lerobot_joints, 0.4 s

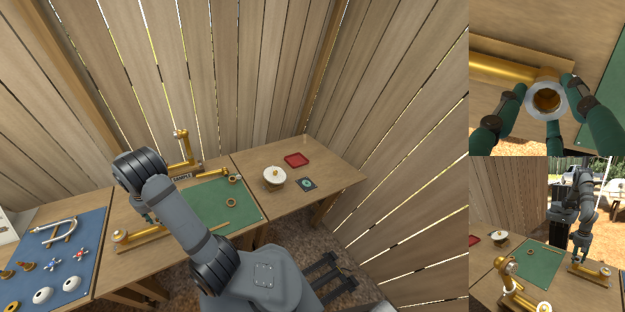R joints -57 29 38 101 -12 48 138, 488 311 104, 0 0 -100, 83 -55 0, 51. Torso joints 824. Base. Camera 17 134 810, 69 -31 -66, -41 -91 0
{"j1.pos": -56.6, "j2.pos": 29.0, "j3.pos": 37.8, "j4.pos": 100.8, "j5.pos": -12.3, "j6.pos": 47.8, "j7.pos": 138.5, "grip.pos": 40, "t1.pos": 823.9, "forward.pos": 0.0, "left.pos": 0.0, "turn_left.pos": 0.0}

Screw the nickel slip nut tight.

{"j1.pos": -56.6, "j2.pos": 28.9, "j3.pos": 37.8, "j4.pos": 100.8, "j5.pos": -12.2, "j6.pos": 47.8, "j7.pos": 138.2, "grip.pos": 51, "t1.pos": 823.8, "forward.pos": 0.0, "left.pos": 0.0, "turn_left.pos": 0.0}
